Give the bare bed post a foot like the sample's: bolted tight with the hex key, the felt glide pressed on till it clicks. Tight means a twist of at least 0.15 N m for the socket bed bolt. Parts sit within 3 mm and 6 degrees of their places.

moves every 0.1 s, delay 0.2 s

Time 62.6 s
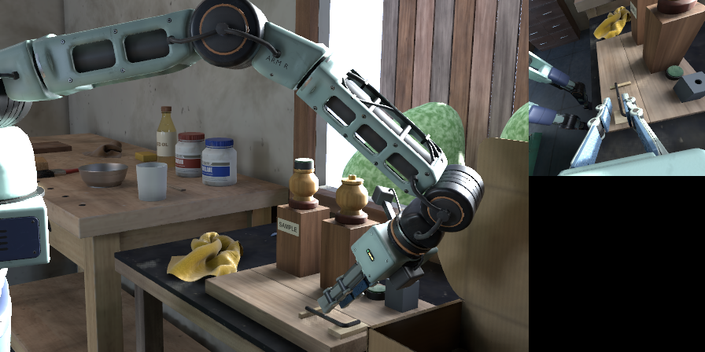C511 R529594484458571557581500559025e488494459

R500500500
R500506501
R500512502499500499500
R500513503
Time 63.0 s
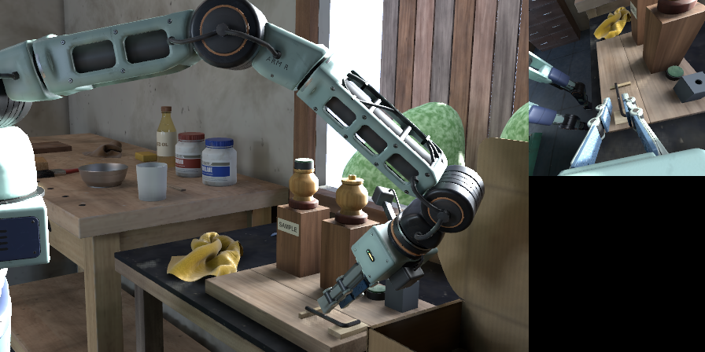C511 R529594484458571557581500559025e488495459

R499512503500501500500
R499511502
R499508501
R500504501
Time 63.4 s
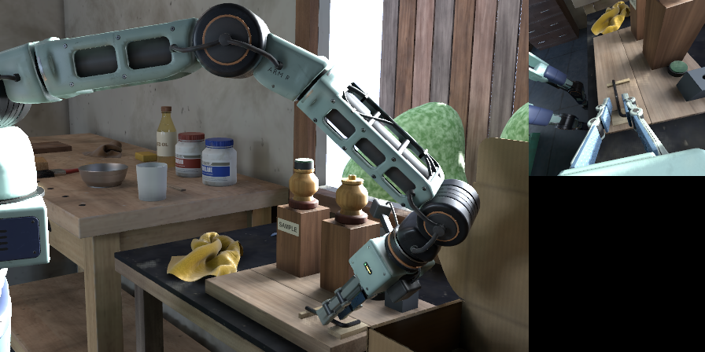C511 R529600485459571557581500559025e489498460

hold
hold
R499500500500500500475
hold
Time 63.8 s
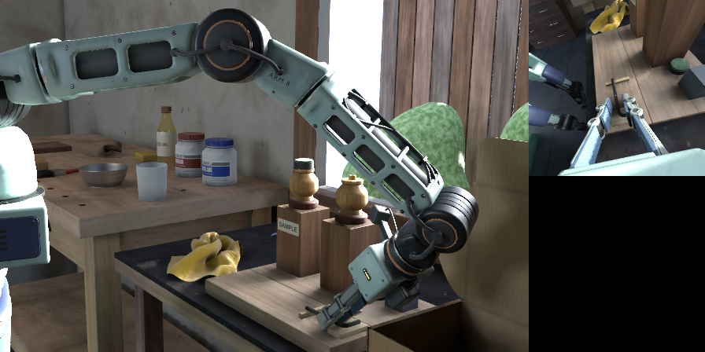C511 R529601485459571557581500558025e489499460

hold
hold
hold
hold
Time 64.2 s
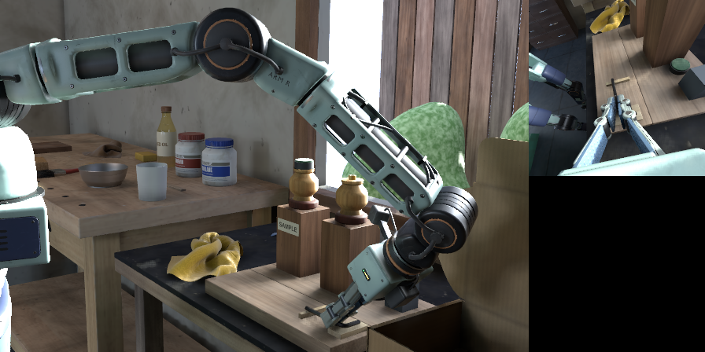C511 R529601485459571557581500558006e489499460

hold
hold
R501490500501497497500
R501478501504493493500
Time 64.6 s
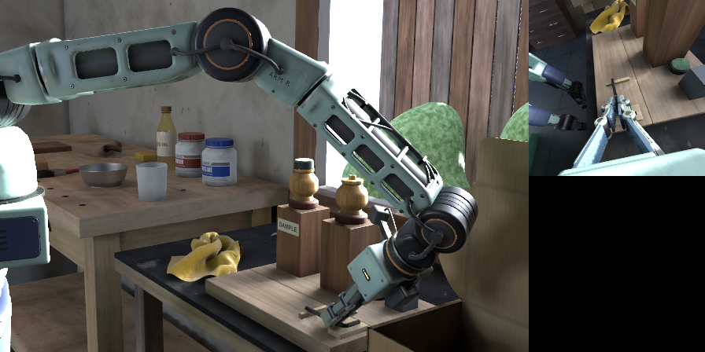C511 R529601485459571557581500558006e489499460

R501464504508485486500
R502454506512478480500
R503449509514473476500
R503450512515472475500
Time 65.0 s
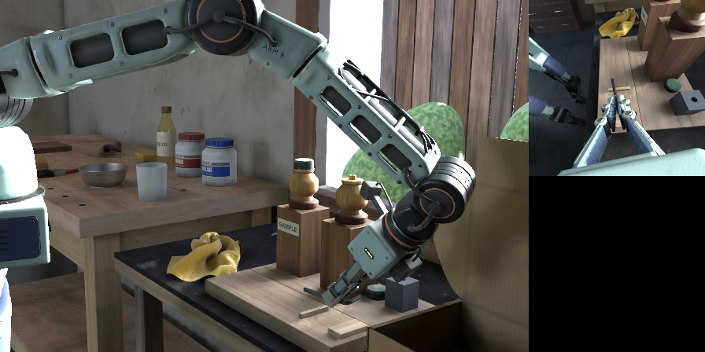C511 R529590486461573557569482570006e487490460

R504452515514471474500
R504454517514470474500
R504457518513470474500
R505459519513470474500
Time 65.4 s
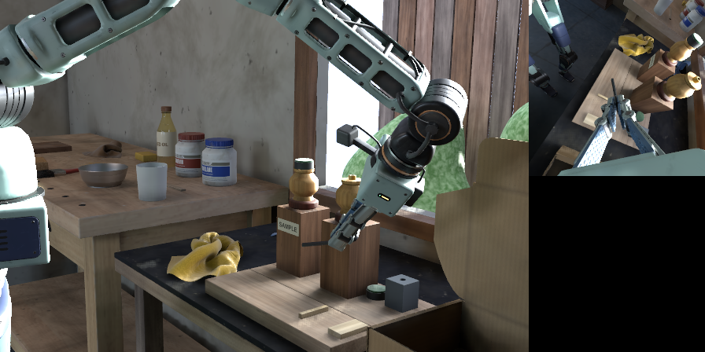C511 R531568492466576556520448583006e480473459

R506459521513470474500
R506460523512469474500
R506462524511469474500
R506462525511469474500
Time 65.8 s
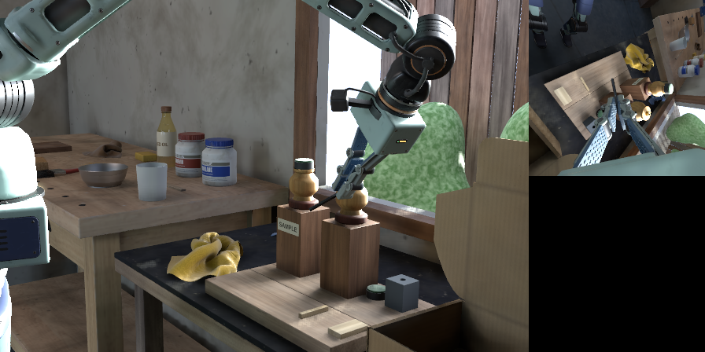C511 R533550501472578556461438567006e473462459

R507463527510469474500
R508465530510469474500
R509469535509469474500
R509475537508470475500
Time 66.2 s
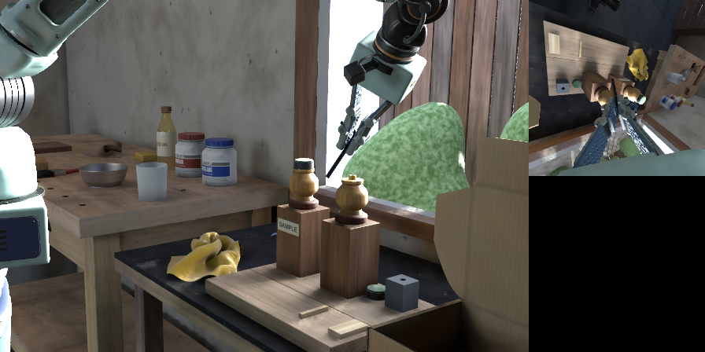C511 R536533512477580555414456528006e469456460

R508492532506474478500
R506508525505478482500
R504516514504485488500
R502515505503491492500
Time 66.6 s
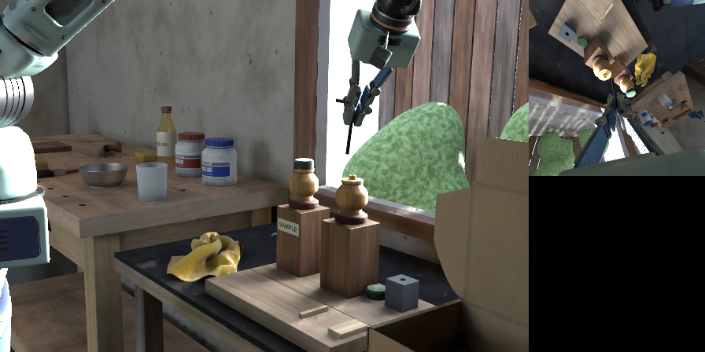C511 R539526527482582554402489485006e469455465

R501510501502495496500
R500507500500498498500
hold
R500502500
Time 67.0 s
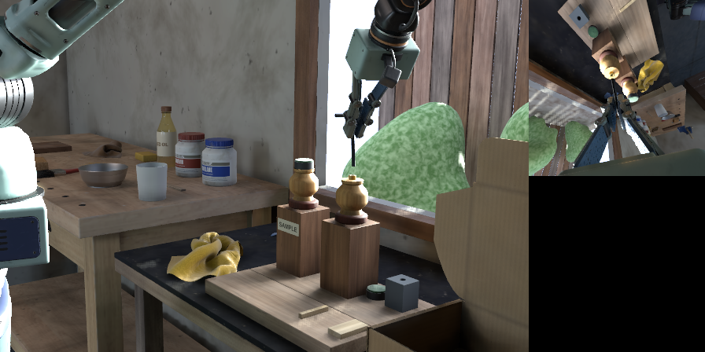C511 R540532529483582555404500471006e471457464

hold
hold
hold
R499500499
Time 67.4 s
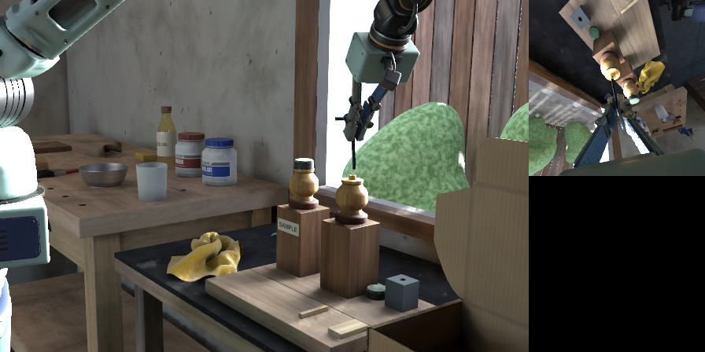C511 R540533530484583554404500471006e471457464

R499501497
R500502496501500500500
R500503496
R499504498
R499503502
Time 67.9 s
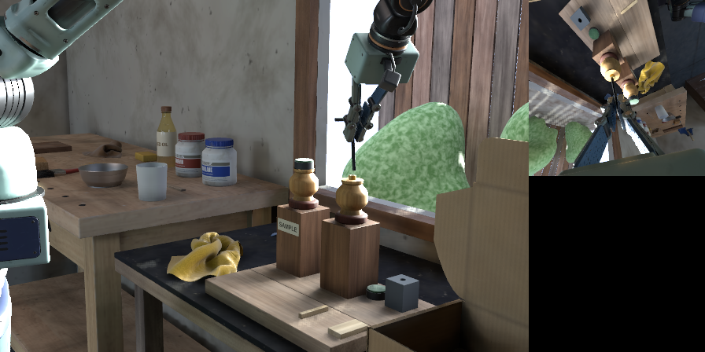C511 R540533529484582554404500472006e470457464

R500503503
R500503503
R500502502
R499502502
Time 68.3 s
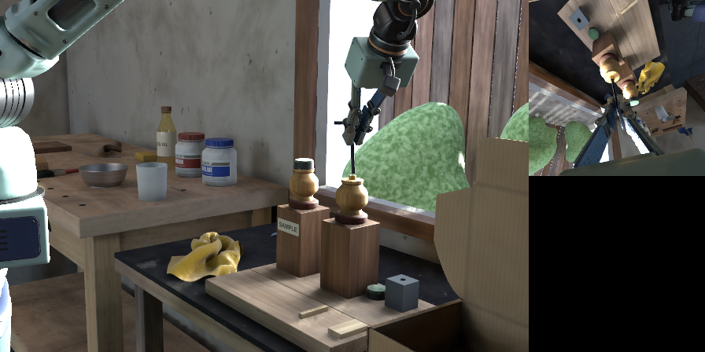C511 R540535529484582555404500471006e471458463

R499502502
R500503502
R500500500
hold
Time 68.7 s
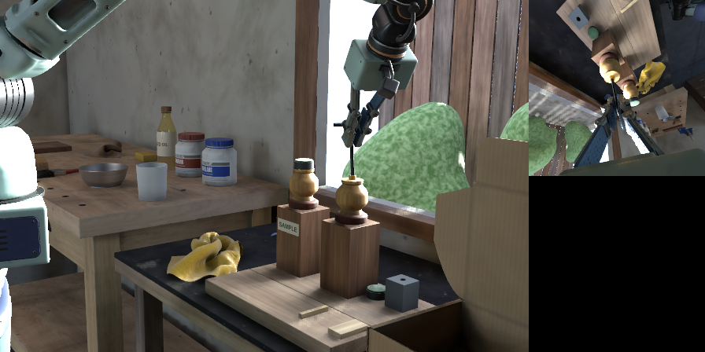C511 R540536530484582555404500472006e471458464

hold
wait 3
R499501500
R498502501
R500503501501500501500
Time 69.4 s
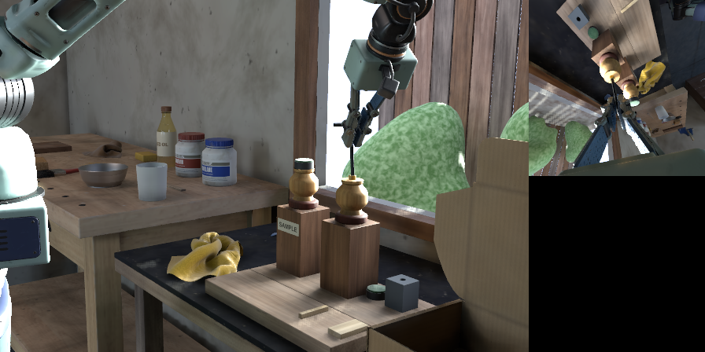C511 R540536530484582555404500472006e471458464

R503503501503500502500
R502503499506500503500
R501503495509500503500
R501504494510500503500
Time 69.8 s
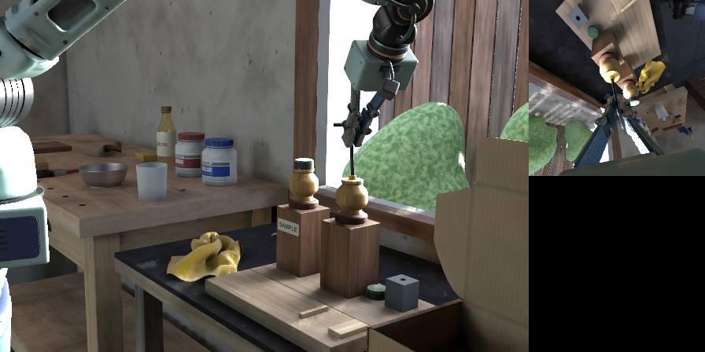C511 R540536529483581556404500472006e472459463

R502504494508501503500
R501505496504508502500
R499505497501515500500
R498505498499519500500
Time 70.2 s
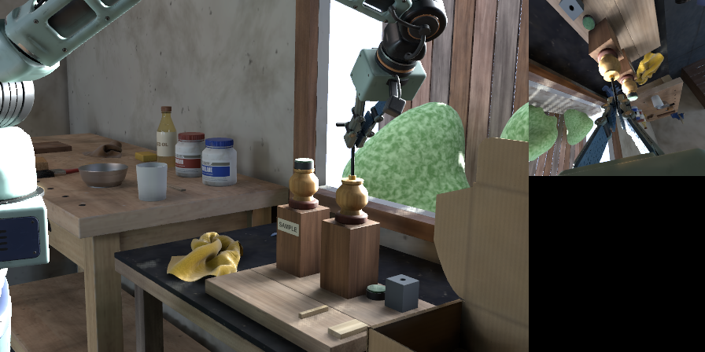C511 R541536527480571567404500472006e474463456

R498504499498519501500
R498504500498519501500
R498504500498519501500
R498504500499519501500
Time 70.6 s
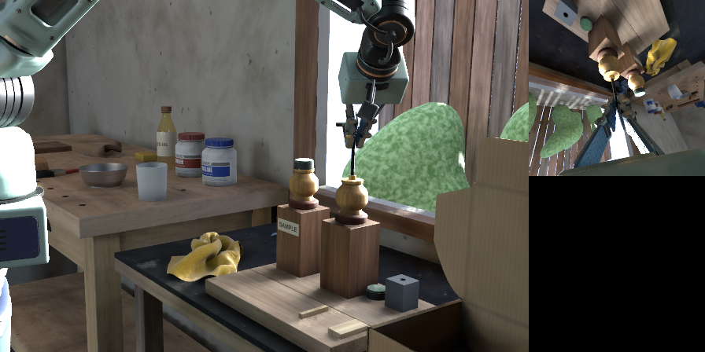C511 R540536527498570571400500497006e465454452

R498504500499519501500
R498500500500519501500
R498500501500519501500
R498500501500518501500
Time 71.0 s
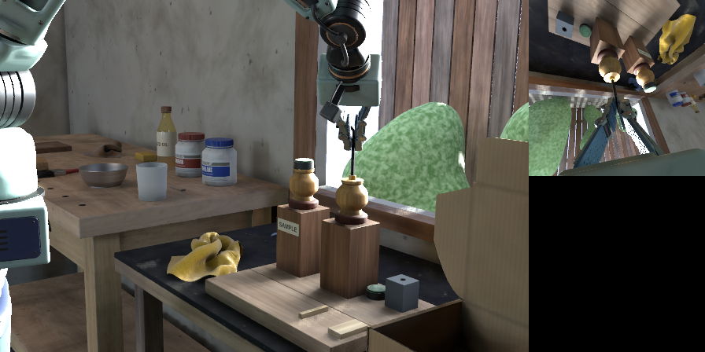C511 R539537527519570568403500526006e455445453

R498500501500518501500
R498500502500519501500
R498500502500519501500
R498500502500518501500
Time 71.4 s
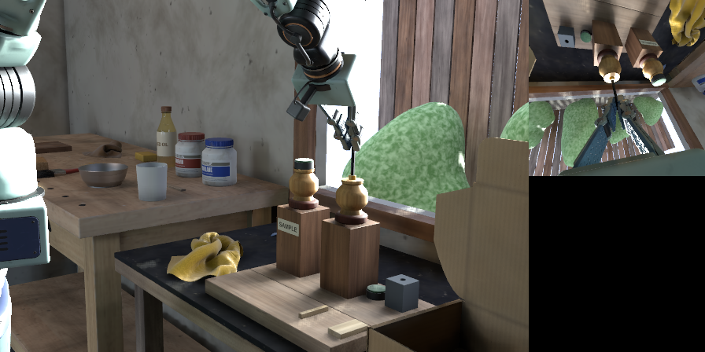C511 R538537527537570560415500553005e446438456

R498500502500518501500
R498500502500519501500
R498501503500519501500
R499501503500519501500
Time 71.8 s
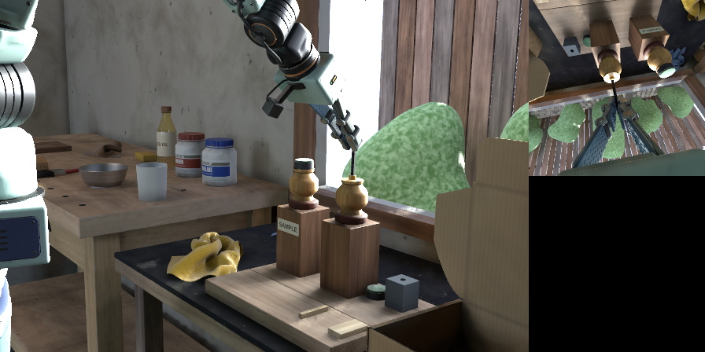C511 R537537528553571547434500575005e440434462

R499501503501519501500e489495530
R499501504501519500500e493498522
R500500504501519501500
R500500504501519501500
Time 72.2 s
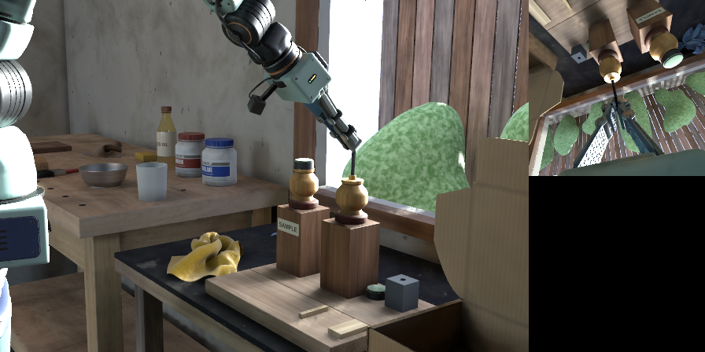C511 R537537528564571530458500591005e434431475

R500501504501518501500
R499501503501511500500
hold
R500501502
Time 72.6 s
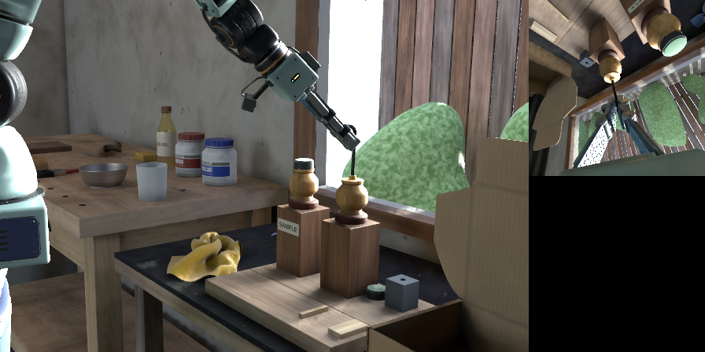C511 R537537529570571510485501599005e434431482

hold
R500501502501501501500
R501501502501506501500
R501501503501512501500
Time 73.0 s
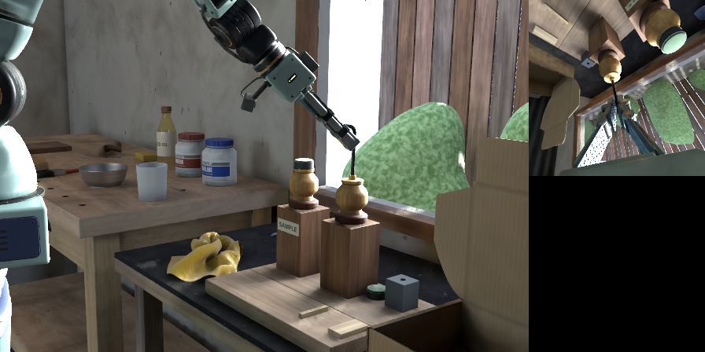C511 R537537529571570508488500599005e435432483

R501501504500515501500
R501501503501515501500
R501501503501516500500
R501501503501515500500
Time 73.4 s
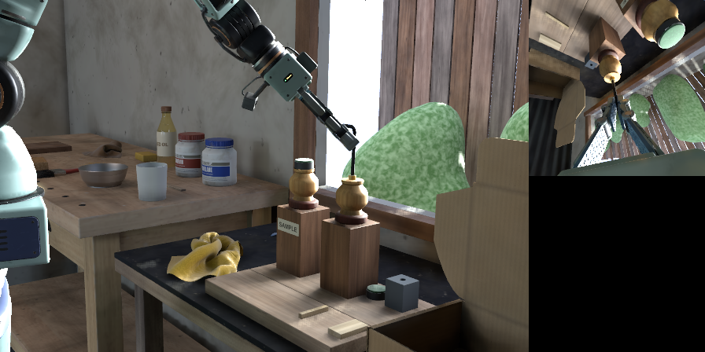C511 R537537530571570497503501600005e437433486

R501501502501509501500
hold
hold
hold
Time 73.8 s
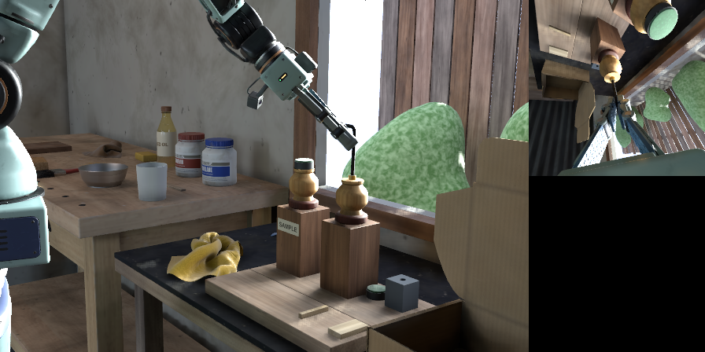C511 R537537530569570484522500598005e441436490

R501501503500509500500
R501502503501516500500
R502502503501519501500
R502502503501519501500
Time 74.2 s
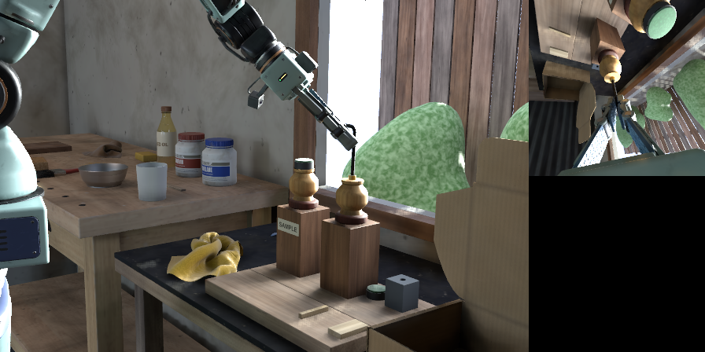C511 R537537530569570481527500596005e442436491

R503502503501519501500
R502502503501519500500
R502502503501520500500
R502501503501520500500
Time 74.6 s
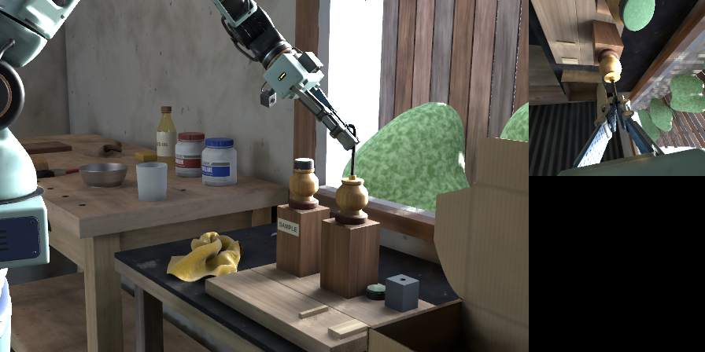C511 R537537531561570463552500586005e449443499

R502501503501520500500
R503501503501517500500
R502501502501510500500
hold
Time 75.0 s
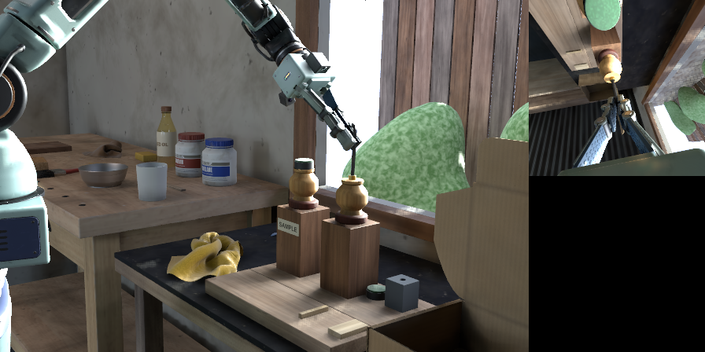C511 R538537532548570447574501567005e456452507

R501501501502502500500
hold
hold
R501501502501508500500
